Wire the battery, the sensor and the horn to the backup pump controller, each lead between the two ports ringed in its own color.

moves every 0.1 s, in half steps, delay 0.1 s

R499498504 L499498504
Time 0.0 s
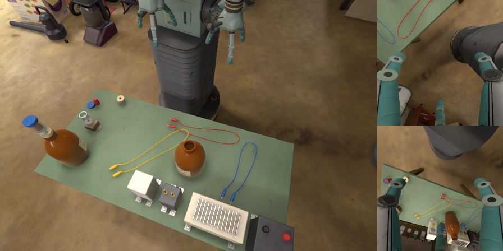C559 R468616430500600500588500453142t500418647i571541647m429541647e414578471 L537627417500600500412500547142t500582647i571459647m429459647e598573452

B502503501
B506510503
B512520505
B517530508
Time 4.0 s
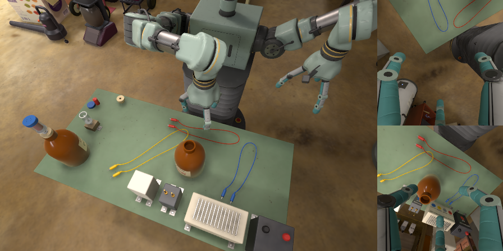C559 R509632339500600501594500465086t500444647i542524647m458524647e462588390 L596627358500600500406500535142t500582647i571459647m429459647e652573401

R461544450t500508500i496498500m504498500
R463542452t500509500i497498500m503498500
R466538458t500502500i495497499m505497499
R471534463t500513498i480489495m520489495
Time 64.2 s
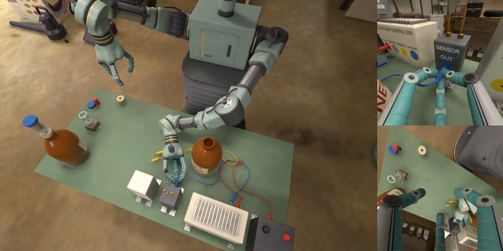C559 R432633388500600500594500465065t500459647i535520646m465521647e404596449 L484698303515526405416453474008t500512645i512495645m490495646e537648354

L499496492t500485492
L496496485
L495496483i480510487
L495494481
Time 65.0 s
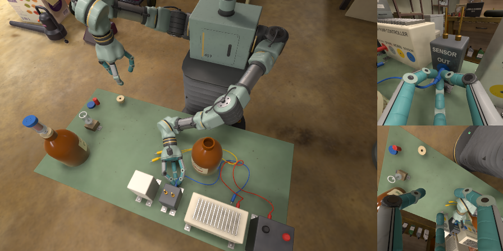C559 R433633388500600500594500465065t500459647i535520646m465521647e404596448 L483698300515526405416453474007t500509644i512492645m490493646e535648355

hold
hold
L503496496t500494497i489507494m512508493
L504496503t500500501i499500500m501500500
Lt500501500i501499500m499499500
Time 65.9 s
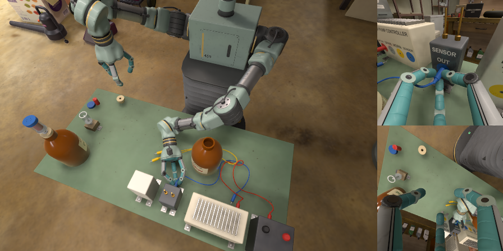C559 R432633388500600500594500465065t500459647i535520646m465521647e404596449 L482697301515525404416452474015t500513644i515491645m487491646e535648355

L483454560503510507500t500502500m497498500
L479448543508520515500t500504502i500500501m497499501
L479452521512530524500t500504502i501500501
L476454512516536529500t500504502
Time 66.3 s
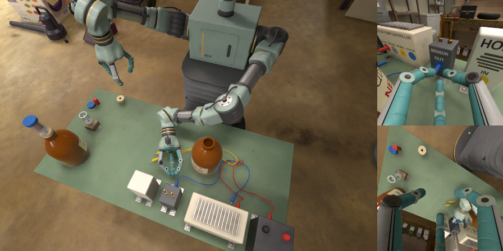C559 R432633388500600500594499465065t500459647i535520646m465521647e404596449 L479691310508528404416450478019t500515645i516490646m485490646e536644353

L475456518517538531500m499500500
L471466528518538529500
L473478532520538527500t500501500
L474490536525538524500
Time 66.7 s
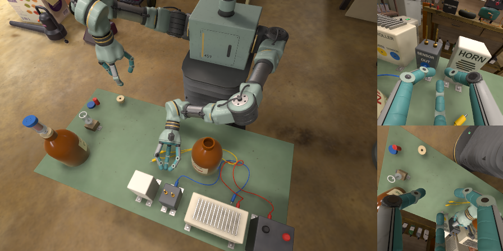C559 R433633388500600500594500465065t500459647i535520646m465521647e404596449 L472684314477538410425435492022t500519647i516490646m483490647e549634346

L478496539529536523500
L481502542531536519500
L485508544534534517500
L489516545539532512500
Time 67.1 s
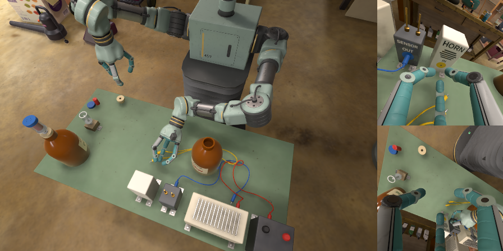C559 R432633388500600500594500465065t500459647i535520646m465521647e404596449 L467684320455547424432427495023t500520647i516490646m483490647e556632343

L495524546541530508500
L503536545544528505500
L509546546544526501500
L512550542543524498500
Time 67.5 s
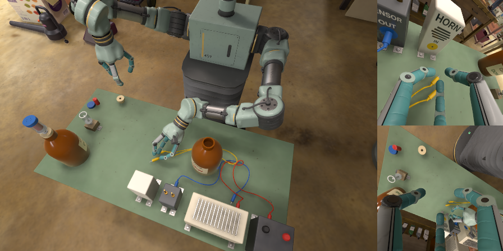C559 R432633388500600500594500465065t500459647i535520646m465521647e404596449 L466690330438562451435425488023t500520647i516490646m483490647e567632339

L512546540537520496500
L511538532531516497500
L508528526523510497500
L508516515514506498500
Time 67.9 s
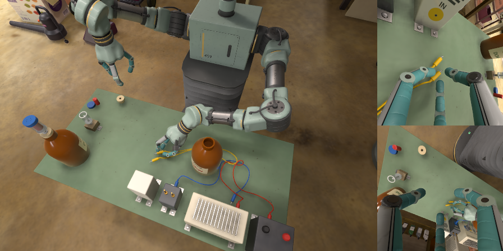C559 R433633388500600500594500465065t500459647i535520646m465521647e404596449 L467698337435571472432430481023t500520647i516490646m483490647e570633339

L506508511
L503502505504502501500
hold
hold
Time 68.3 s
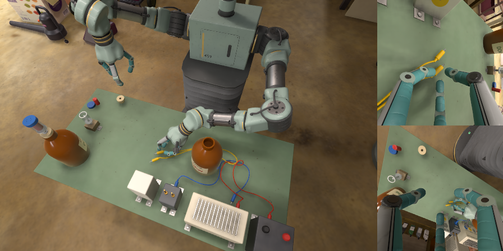C559 R432633388500600500594500465065t500459647i535520646m465521647e404596449 L468701339435573479430432478023t500520647i516490646m483490647e571633339

hold
L496506499498502500500
L488514498
L484520500500502500500
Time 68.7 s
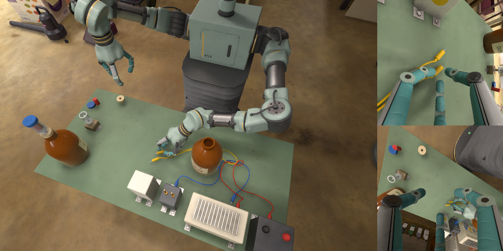C559 R433633388500600500594500465065t500459647i535520646m465521647e404596449 L467702339435573479430432478023t500520647i516490646m483490647e571634339

L488522500
L494520501
L500516500t500496500i497502500m504502500
L504510501t500495500m504502500
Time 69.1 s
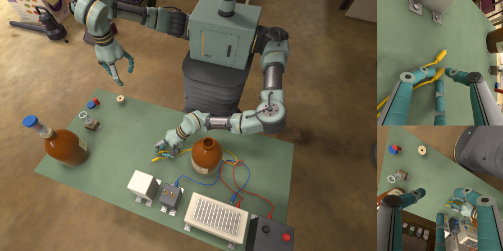C559 R432633388500600500594500465065t500459647i535520646m465521647e404596449 L464706339434573480430432479021t500519647i516491646m484492646e568637339

Lt500495500i497501501
L504506501500500498500t500495500i497501501m504501501
L504506501t500495500i496500501m504500501
Lt500495500i501497501m500497501
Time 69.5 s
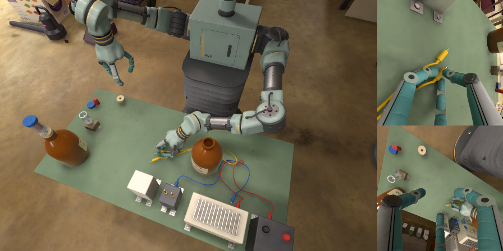C559 R433633388500600500594500465065t500459647i535520646m465521647e404596449 L465707338435573480430432479011t500513647i513495646m487496646e568638339

Lt500499499i498498499m503498499
L502506502t500497498i495500498m506500498
L502504502
L502492502
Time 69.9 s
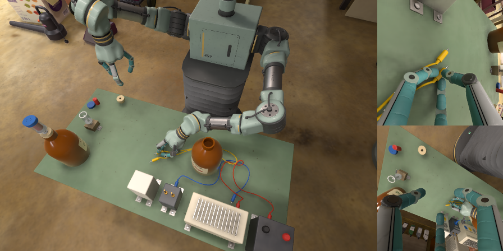C559 R432633388500600500594500465065t500459647i535520646m465521647e404596449 L465707338435573480430432479009t500512646i513496646m488496646e568638339

L502480502
L499470506
L494466513500498500500
L486474528500488500500
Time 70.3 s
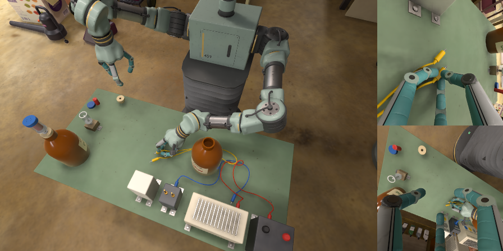C559 R432633388500600500594500465065t500459647i535520646m465521647e404596449 L464704339435573480430432479008t500510646i513495646m488495647e567635339

L477486545500476500500
L471492558500466502500
L470496564500464502500
L474500561500468502500
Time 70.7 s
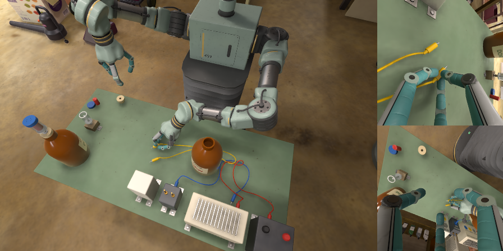C559 R432633388500600500594500465065t500459647i535520646m465521647e404596449 L460702347439573471434432468008t500510646i513495646m488495647e560635341

L478510551500476500500
L485520530500484500500
L492524511
L498518500
